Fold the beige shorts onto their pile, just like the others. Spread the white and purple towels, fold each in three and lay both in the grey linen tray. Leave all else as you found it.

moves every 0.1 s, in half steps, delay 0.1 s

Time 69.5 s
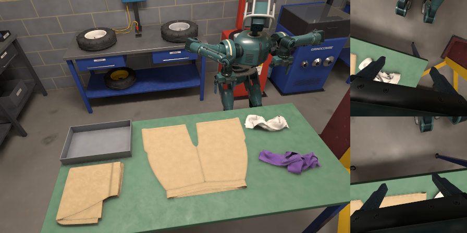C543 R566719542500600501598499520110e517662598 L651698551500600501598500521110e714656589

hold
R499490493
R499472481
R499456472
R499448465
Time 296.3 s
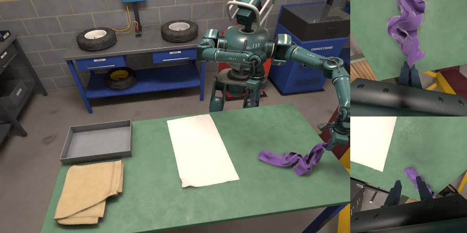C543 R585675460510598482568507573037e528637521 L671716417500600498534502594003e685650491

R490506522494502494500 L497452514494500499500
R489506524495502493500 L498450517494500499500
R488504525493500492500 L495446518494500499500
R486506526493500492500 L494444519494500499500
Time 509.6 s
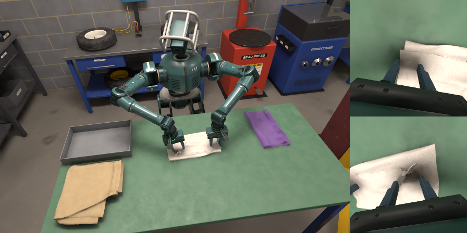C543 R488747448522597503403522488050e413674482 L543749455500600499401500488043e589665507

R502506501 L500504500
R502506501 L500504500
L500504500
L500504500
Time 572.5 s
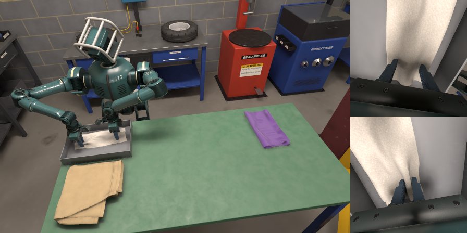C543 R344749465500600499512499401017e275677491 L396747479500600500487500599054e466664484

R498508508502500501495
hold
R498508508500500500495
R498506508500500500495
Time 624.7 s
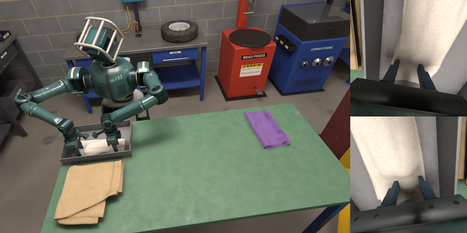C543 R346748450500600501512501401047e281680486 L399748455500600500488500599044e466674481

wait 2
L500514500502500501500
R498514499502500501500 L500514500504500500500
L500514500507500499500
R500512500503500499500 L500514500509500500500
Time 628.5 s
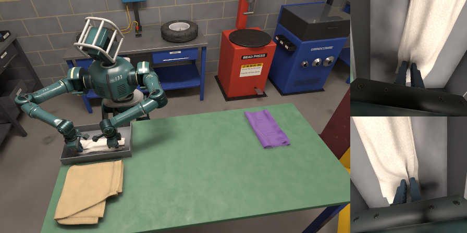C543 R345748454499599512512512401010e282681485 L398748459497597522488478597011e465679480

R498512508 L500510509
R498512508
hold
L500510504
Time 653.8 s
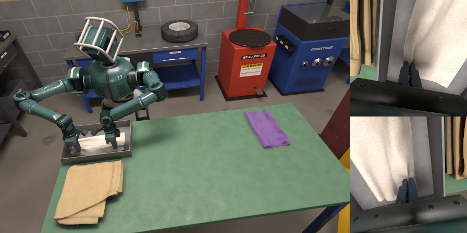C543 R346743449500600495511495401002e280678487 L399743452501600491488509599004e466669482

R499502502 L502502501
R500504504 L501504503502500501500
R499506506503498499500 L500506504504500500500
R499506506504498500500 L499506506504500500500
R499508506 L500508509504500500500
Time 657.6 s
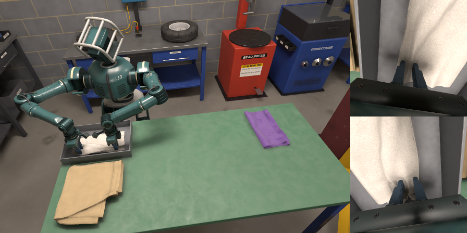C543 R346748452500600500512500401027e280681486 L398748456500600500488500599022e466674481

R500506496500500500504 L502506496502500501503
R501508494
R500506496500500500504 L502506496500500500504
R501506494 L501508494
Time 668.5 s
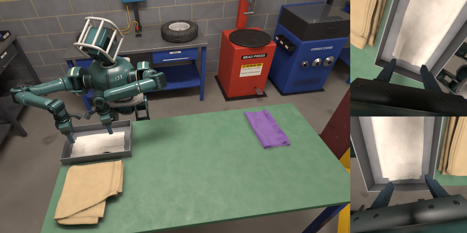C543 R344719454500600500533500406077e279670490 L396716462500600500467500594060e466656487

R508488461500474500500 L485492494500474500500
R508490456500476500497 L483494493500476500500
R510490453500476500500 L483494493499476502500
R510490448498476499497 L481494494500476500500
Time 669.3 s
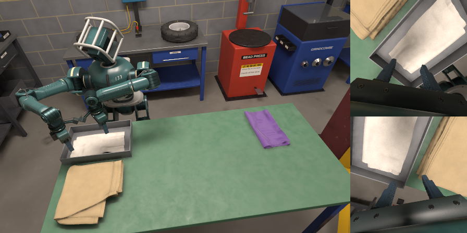C543 R348714432500600500567500425064e291670481 L388712459500600501433499575060e458653486

R510498448500484500500 L480498496498484499500
R509498450501486503500 L481500497498488499500
R508500456501488503500 L485500494498488499500
R506500464500490500500 L487500495498490499500
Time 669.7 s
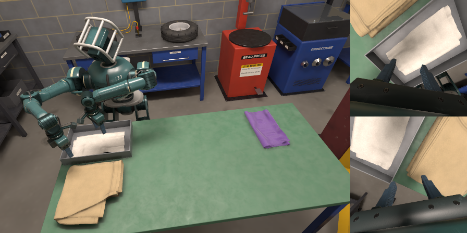C543 R350714423500600500575500434061e299670477 L384712458500600501425499566060e454653486

R504500480500494500500 L490500497498494499500
R501500494
hold
hold
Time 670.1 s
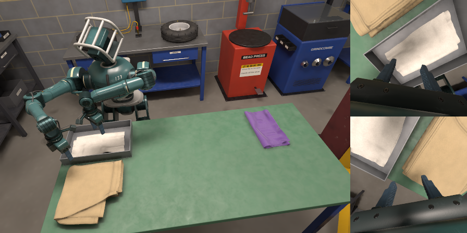C543 R351713418500600501578500438061e304671475 L382712457500600500421500562060e451652486

hold
B500502501
B500505504
B500509506
B500513509
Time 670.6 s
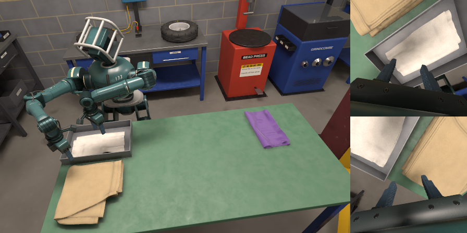C543 R352714418500600500579500438061e305671474 L384712457500600500421500562060e453652486

B500517511
B499520513
B499524515
B499526517
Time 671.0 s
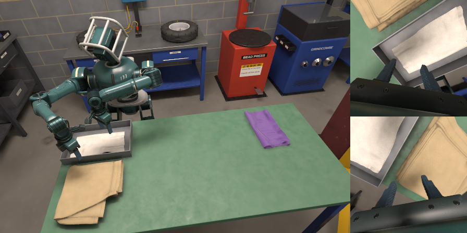C543 R364714417500600500581500441061e315671473 L394712458500600500419500559060e462652489

B499529519
B499531521
B499533522
B499535523
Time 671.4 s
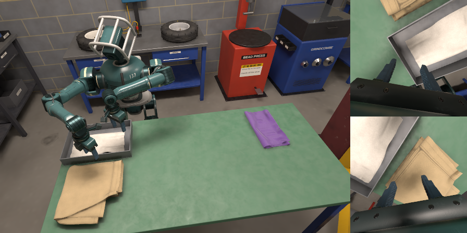C543 R385714418500600500584500445061e333671470 L413712460500600500416500554060e479652495

B499536524
B499538525
B498538526
B498538526
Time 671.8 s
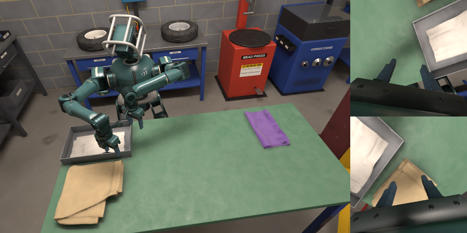C543 R411714420500600500588500452061e355671468 L436712464500600500412500548060e499652504

B499538525
B499538524
B499537524
B498535524
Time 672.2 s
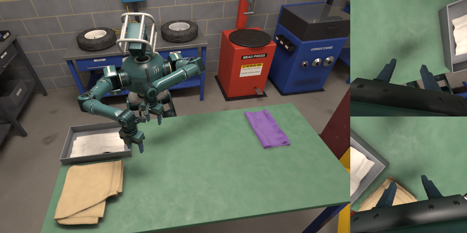C543 R439714424500600500591500459061e379671468 L460712470500600500409500541060e520652515

B499533523
B499531521
B499529519
B499526517
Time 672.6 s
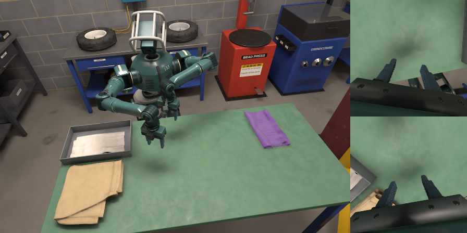C543 R463714430500600500594500465061e401671470 L481712477500600500406500535060e538652526

B499523515
B500520513
B500517511
B500513509
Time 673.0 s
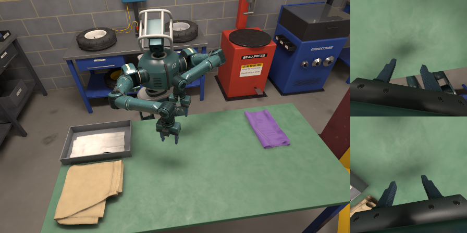C543 R480714435500600500595500470061e415671472 L495712483500600500405500530060e550652534

B500510507
B500506504
hold
B501502502
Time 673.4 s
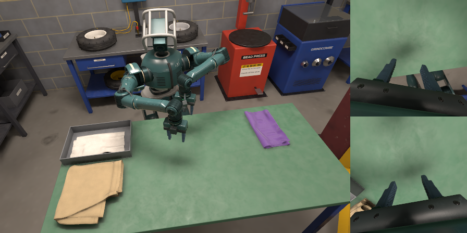C543 R487714438500600500596500472061e422671473 L502712486500600500404500528060e555652538

B504506505
B508511509
B511515512
B513519515
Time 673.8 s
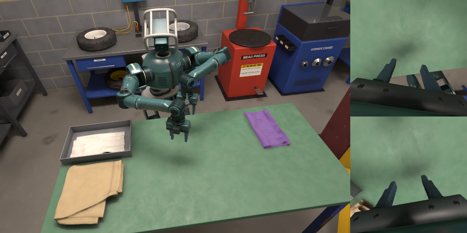C543 R492713437500600500596500473061e426671472 L506712486500600500404500527060e558652539

B515523517
B518526520
B520529523
B521531525
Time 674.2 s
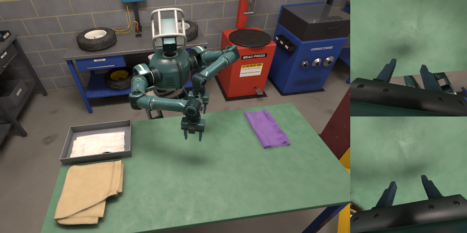C543 R511713438500600500598500478061e444671468 L522712486500600500402500522060e572652542

B522534526
B524536528
B525537529
B526538530
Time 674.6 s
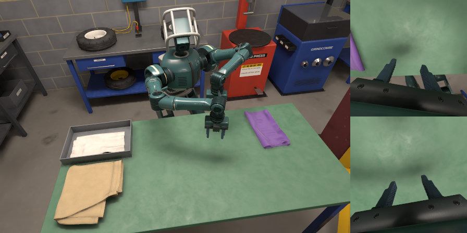C543 R540713440500600500599500486061e471671465 L548712489500600500401500514060e593652549

B526538530
B526538530
B525538530
B525537529
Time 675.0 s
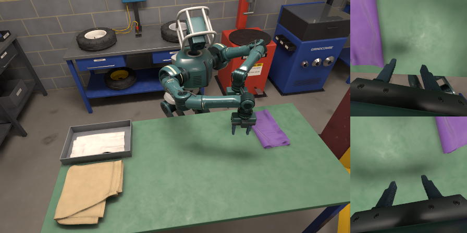C543 R574714444500600500600500495061e502671463 L576712495500600500400500505060e615652558

B524535528
B523533527
B521531525
B519529522
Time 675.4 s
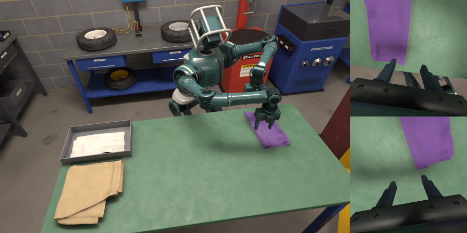C543 R604714452500600500600500504061e531671464 L602712502500600500400500496060e636652569

B517526520
B515522517
B513518515
B510514511
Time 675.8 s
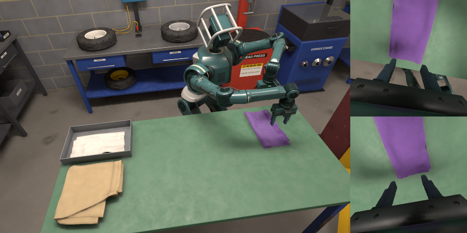C543 R626714459499600500599501510061e552671467 L621712509500600500401500490060e650652578

B507510508
B504506505
hold
hold
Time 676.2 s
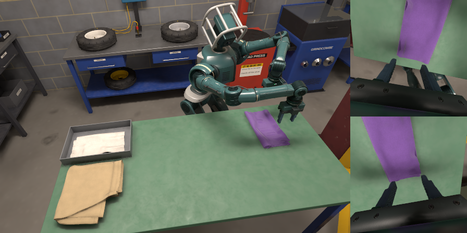C543 R635714463499600500599501513061e561671469 L629712512500600500401500487060e656652582

hold
hold
hold
R498514499 L500514500
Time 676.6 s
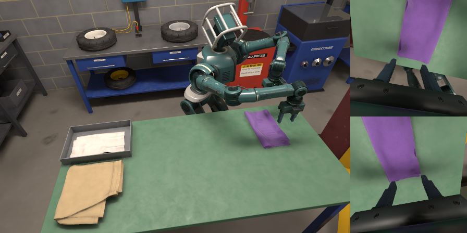C543 R635714463500600500599500513061e561671469 L628712512500600500401500487060e656652582

R498528499 L498530499
R499540497 L499542497
R499544497 L497546496
R497548496 L496552498
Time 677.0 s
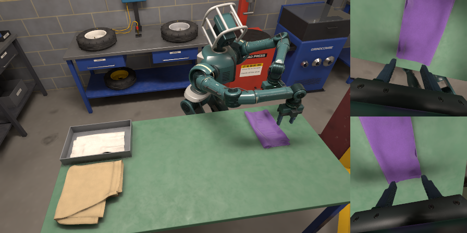C543 R635718462500600500599500513061e560673468 L628716512500600500401500487060e657655581

R496552495500498500500 L496554498
R497554496 L499556497
R496554498 L497554496
R497550496 L497552496500498500500
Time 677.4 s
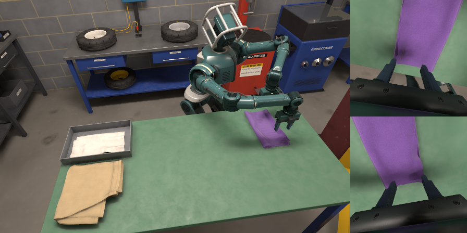C543 R634730462499600500599500514061e559678466 L628729512500600500401500487060e658660579

R497544496 L499548497
R498540499 L498542499
R499532497 L498534499
R499518497 L498518499
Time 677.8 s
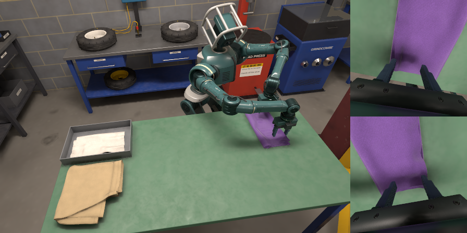C543 R633740461500600500599500514061e558683465 L628740511500600501401500486060e658665576

hold
hold
R499504502 L500506500
R499510502 L500512500
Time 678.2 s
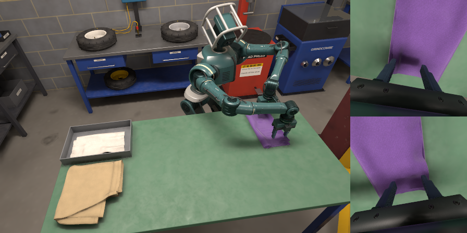C543 R633742461500600500599500514061e558684465 L627742511500600500401500486060e658666576

R500514500498498499500 L500514500
R498514499 L500512500497500501500
R498514499 L500512500
R500514500501500498500 L500514500
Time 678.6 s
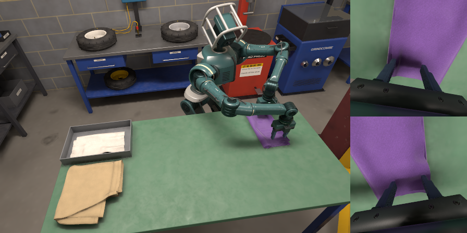C543 R633745461500600500599500515061e558685465 L627745511500600499401500486060e659668575

R500514500 L498514499
R497512501 L500512500
R499506502 L500508500
R500502500500500500497
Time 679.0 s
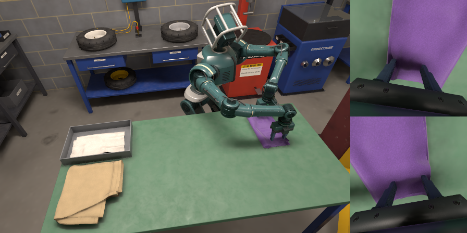C543 R633748461501600500599499515061e557687465 L627748511500600499401500486060e659669575

hold
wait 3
R500502500 L500502500
R500506500 L500506500
R500510500 L500508500
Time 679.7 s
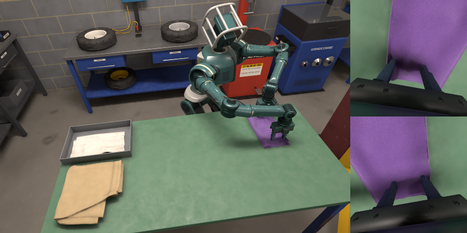C543 R633748461501600500599499515058e557687465 L627748511500600499401500486060e659669575

R500512500 L501508498
R500510500 L500510500
R502510501 L500510500
hold
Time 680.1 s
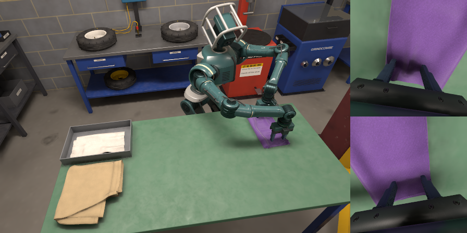C543 R633749461501600500599499515058e557687465 L627749511500600499401500486060e659670574

R500512500
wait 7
L502510501
R500512500500500500500
hold
R500512500502500501500
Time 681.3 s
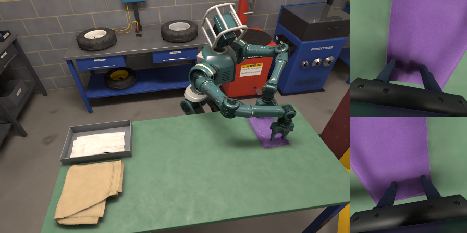C543 R633749461500600499599500515058e558688465 L627749511500600499401500486060e659670575

hold
hold
R500514500 L500512500
R500514500500500500495 L500510500502500501493
hold
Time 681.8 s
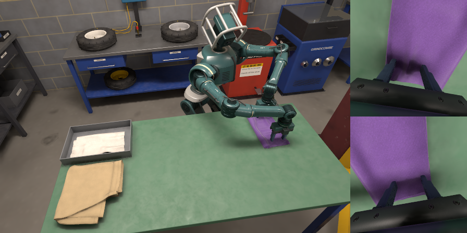C543 R633749461500600499599500515058e558688465 L627749511500600499401500486060e659670574

hold
R500512500 L502512501
R500512500500500500494 L502512501500500500494
L502510501
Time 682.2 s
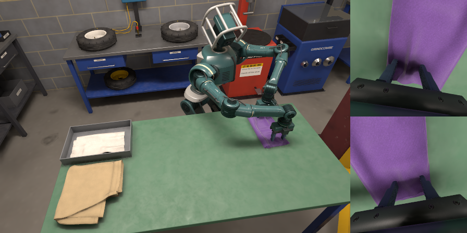C543 R633749461500600499599500515049e558688465 L627750511500600499401500486049e659670574

R500514500
hold
R500514500502502501494 L502510501500500500495
hold
L502512501
